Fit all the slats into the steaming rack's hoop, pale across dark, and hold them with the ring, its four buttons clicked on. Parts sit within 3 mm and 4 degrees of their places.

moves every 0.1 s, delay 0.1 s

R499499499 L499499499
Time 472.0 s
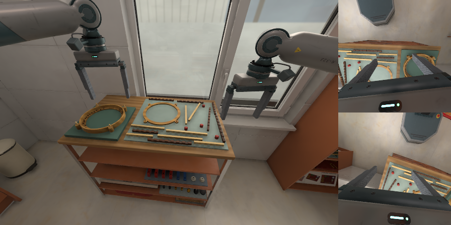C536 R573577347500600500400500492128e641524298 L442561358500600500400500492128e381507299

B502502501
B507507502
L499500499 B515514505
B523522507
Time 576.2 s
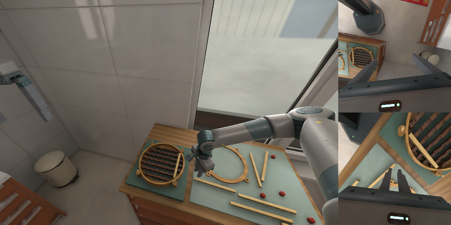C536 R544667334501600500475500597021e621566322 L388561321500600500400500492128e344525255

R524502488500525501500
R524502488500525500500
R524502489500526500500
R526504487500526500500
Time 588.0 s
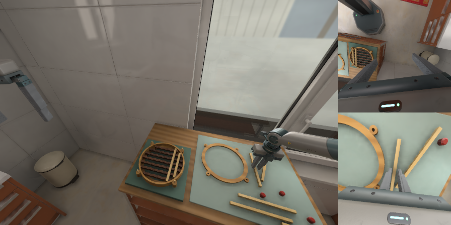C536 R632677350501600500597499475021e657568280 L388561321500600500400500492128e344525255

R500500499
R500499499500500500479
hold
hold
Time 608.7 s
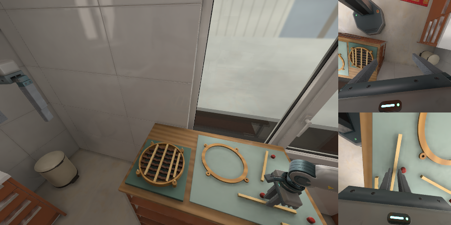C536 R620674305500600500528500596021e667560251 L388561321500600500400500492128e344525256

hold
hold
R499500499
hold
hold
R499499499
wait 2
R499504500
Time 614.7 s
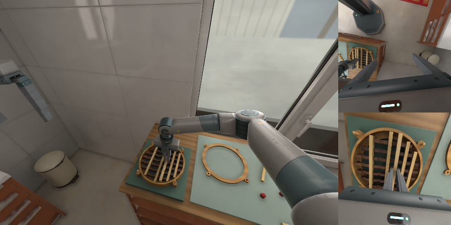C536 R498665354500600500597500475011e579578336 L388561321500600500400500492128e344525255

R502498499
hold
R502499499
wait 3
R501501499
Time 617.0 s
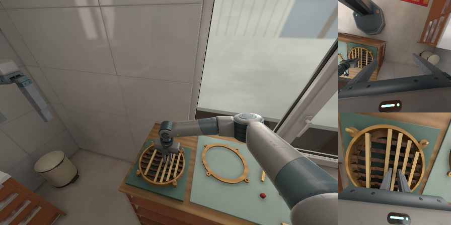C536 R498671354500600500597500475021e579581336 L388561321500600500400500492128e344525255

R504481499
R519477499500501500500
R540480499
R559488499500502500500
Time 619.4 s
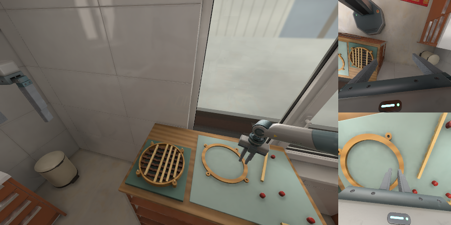C536 R620668354500600500583500444021e655567285 L388561321500600500400500492128e344525255

R572502498500505500500
R571504498500504499500e508496484
R568506498501503499500e505498491
R554511498
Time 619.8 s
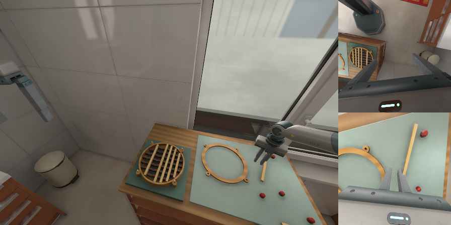C536 R640669354500600499580500440021e658566279 L388561321500600500400500492128e344525255

R535515499
R518514499
hold
hold
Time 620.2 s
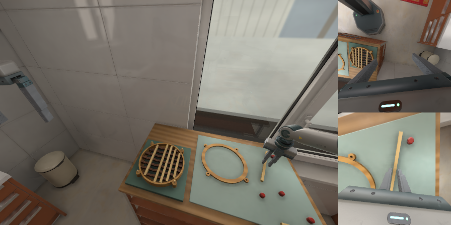C536 R650674354500600500580500440021e658567279 L388561321500600500400500492128e344525255

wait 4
R499499499
hold
hold
R499499499
hold
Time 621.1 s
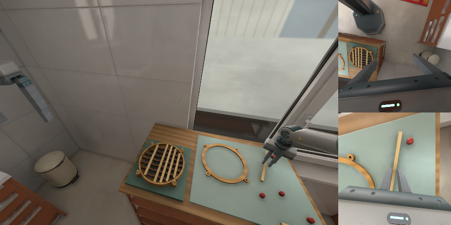C536 R649674354500600500580500440021e658567279 L388561321500600500400500492128e344525255

hold
R499504499500501500500
R499508500
R499511499
R499510499
R499507499
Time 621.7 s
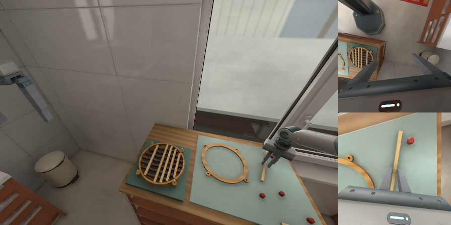C536 R649677354500600500579500439021e657569280 L388561321500600500400500492128e344525255

hold
R500500499
hold
R500499499500500500479
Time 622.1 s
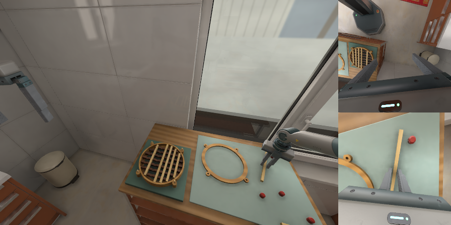C536 R649679354500600500579500439021e657569280 L388561321500600500400500492128e344525255

hold
hold
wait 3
R499487499
R495476499
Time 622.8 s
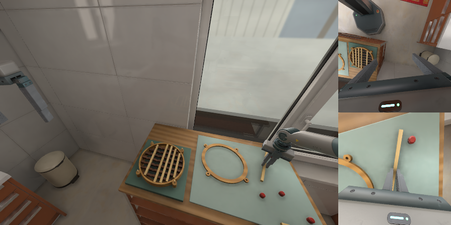C536 R649678354500600500579500439011e657569280 L388561321500600500400500492128e344525255

R476471500
R453475500500499500500
R436482501500498500500
R428487501500497500500
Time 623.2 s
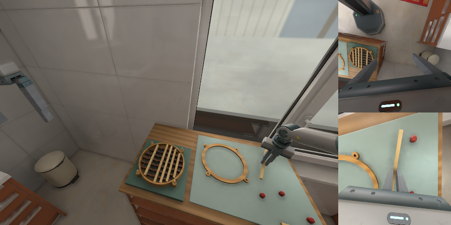C536 R638670355501600500580500440011e657566280 L388561321500600500400500492128e343525256

R425490501499496501500e488500524
R424491501499495501500e485501528
R425491500500494501500e482501532
R425492500500494500500
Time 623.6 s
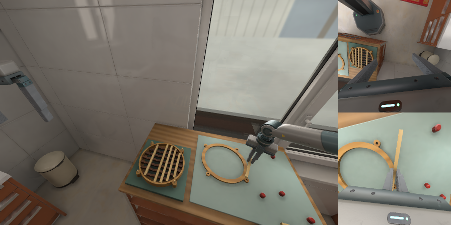C536 R614667355500600500583500444011e654566287 L388561321500600500400500492128e344525255

R425492500500494500500
R424492500500494501500
R424491501500494501500
R424491500500494501500e466506541
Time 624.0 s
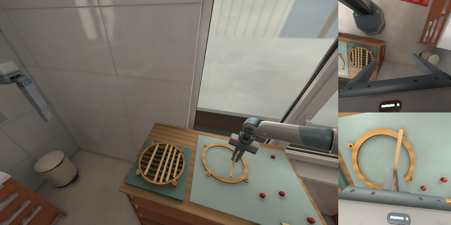C536 R593665355500600500586500449011e646568298 L388561321500600500400500492128e344525255

R425491501500494500500e462504543
R425491501500493500500e459503543
R425491500500494501500e456504542
R425492500500494501500
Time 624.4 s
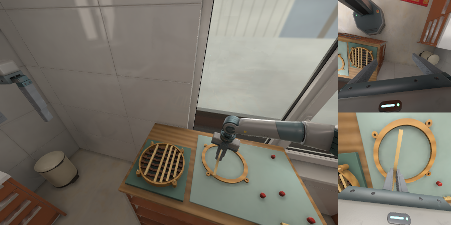C536 R565662356500600500590500456011e634569312 L388561321500600500400500492128e344525255

R425492500500494501500
R425492500500494500500
R425491500500494500500
R425491500500494501500e439502535
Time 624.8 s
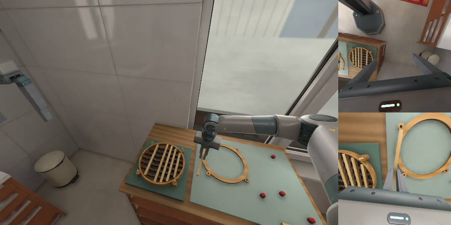C536 R541660356500600499592500462011e617571324 L388561321500600500400500492128e344525255

R426491500500494501500
R426492501501494501500
R426492501501494501500
R425492500501494500500
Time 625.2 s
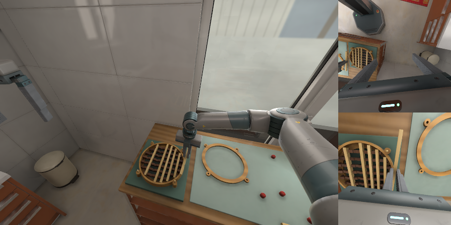C536 R520657356500600499595500467011e597571333 L388561321500600500400500492128e344525255

R425492500500495500500
R426495500500496500500
R431505500500497501500
R439517500e438514504
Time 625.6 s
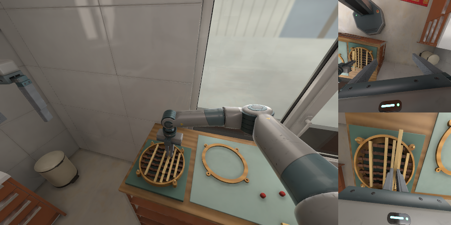C536 R493656356501600499596499473011e575573338 L388561321500600500400500492128e345525255

R458525500501499501500e453514501
R476526500e472515498
R491519499
hold
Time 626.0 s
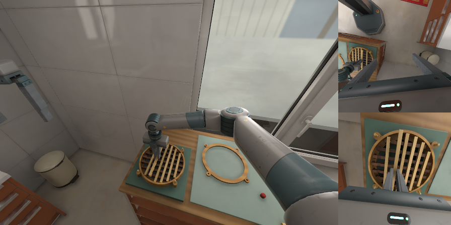C536 R482664356500600500597500474011e564577338 L389561321500600500400500492128e345525255

hold
hold
hold
hold
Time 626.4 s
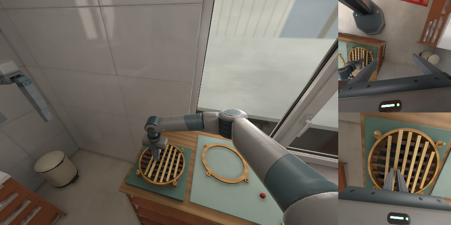C536 R482665356500600500597500474011e563578338 L389561321500600500400500492128e344525255

hold
R502499499
hold
hold
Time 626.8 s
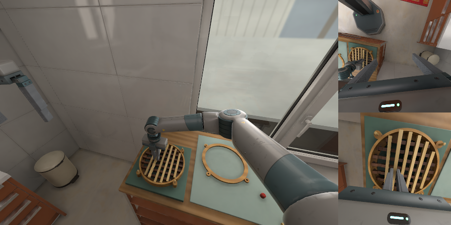C536 R482665356500600500597500474011e564578338 L389561321500600500400500492128e345525255

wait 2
R502500499
R502502499500499499500
R502504499
R501506499
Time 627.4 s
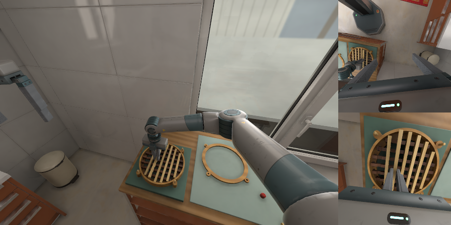C536 R482666356500600500597499474011e563578338 L389561321500600500400500492128e345525255

R501507499
R501507499
R501507499
R501507499
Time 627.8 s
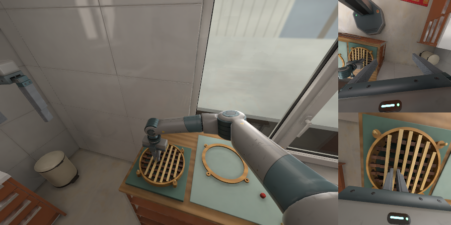C536 R483668356501600500597499475011e563580338 L389561321500600500400500492128e345525255

R501507499
R501507499
hold
hold
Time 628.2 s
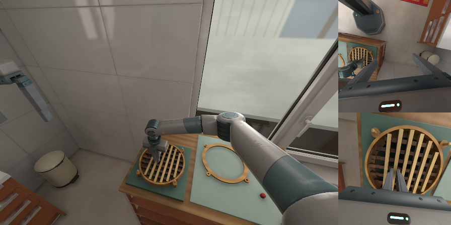C536 R482670356501600499597499475011e562581337 L389561321500600500400500492128e345525255

hold
hold
hold
R501500499501500500510
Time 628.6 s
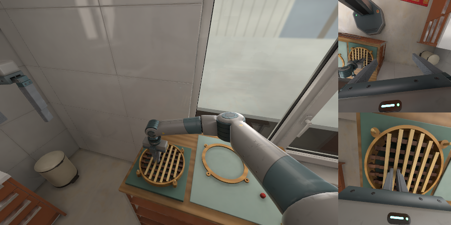C536 R482671356501600499597499475011e562581337 L389561321500600500400500492128e345525255

hold
hold
hold
R501498500
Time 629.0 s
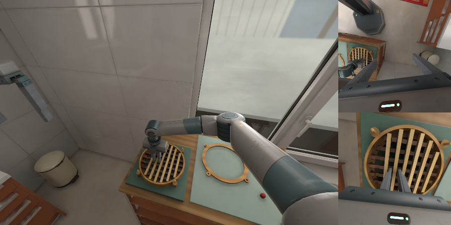C536 R482671356501600500597499475021e562581337 L389561321500600500400500492128e345525255

R502491499
R504480498
R518476491500499500500
R536479482500497500500
R553488474500494500500
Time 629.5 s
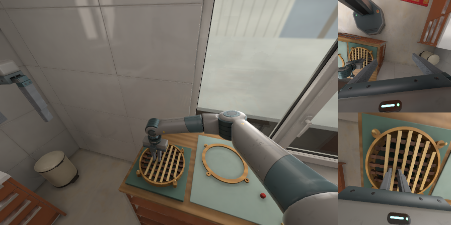C536 R485666355501600500597499475021e568578338 L389561321500600500400500492128e345525255

R562495469500491500500
R565499468499487500500
R566501468499483500500e563494486
R566501467499480500500e563492483
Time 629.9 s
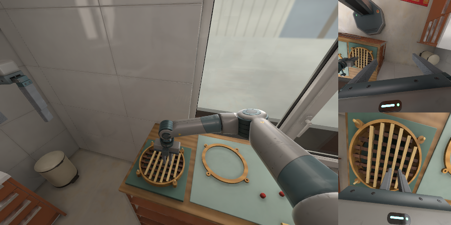C536 R504664346500600501599500486021e588576335 L389561321500600500400500492128e344525255

R566501467499479500500e562491480
R566501467499478500500e560490477
R566502467499478500500
R565502467500478500500
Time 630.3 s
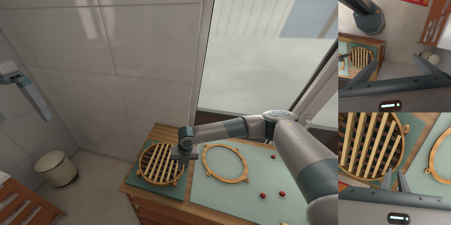C536 R525665336500600500600500509021e609573328 L388561321501600500400500492128e344525255

R565502467500478500500
R565502467500478499500
R565502467499478499500e555488460
R566502467499478499500e555487455
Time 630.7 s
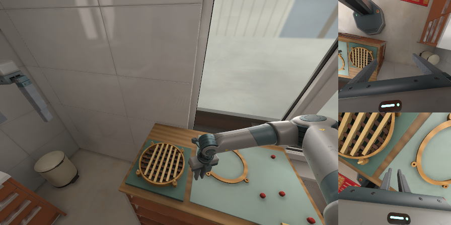C536 R546666326500600501594500534021e628570316 L388561321500600500400500492128e344525255

R566501467499478500500e554487449
R565501467500478500500e553487444
R565502467500478500500e551487439
R565502467500478500500e548487434
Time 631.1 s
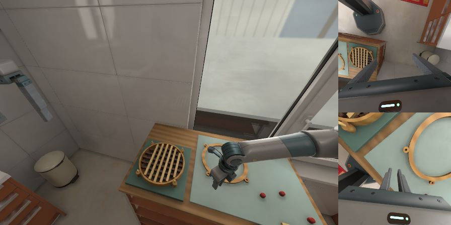C536 R569666315500600500581500558021e646566298 L388561321500600500400500492128e344525255

R565502467500478499500e544487431
R565502468500478499500
R565502467499478499500
R565502467499478500500
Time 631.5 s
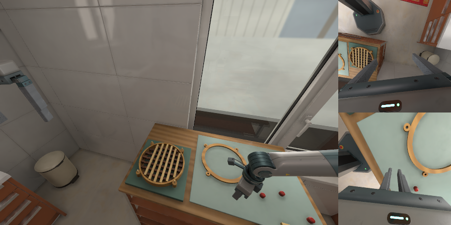C536 R590667305500600500565500576021e660562275 L388561321500600500400500492128e344525255

R565502467499478500500
R565501467500478500500
R565501467500478499500
R565501467500480499500e507493418
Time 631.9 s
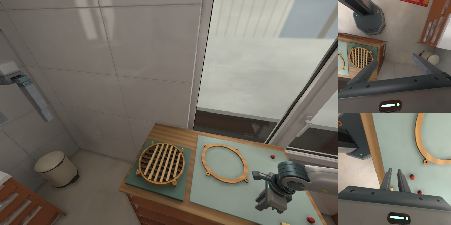C536 R611668295499600500544501590021e668559247 L388561321500600500400500492128e344525256

R565502467500483499500
R563504468500487500500
R561507469500491500500
R549511475500494499500
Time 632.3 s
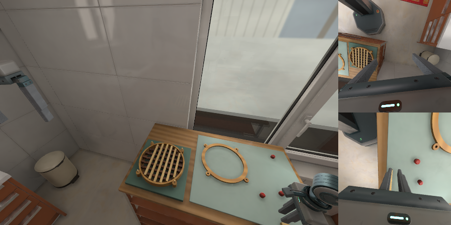C536 R632669286499600500529500596021e668557224 L388561321500600500400500492128e344525256

R533515483500497499500
R517514491
hold
hold
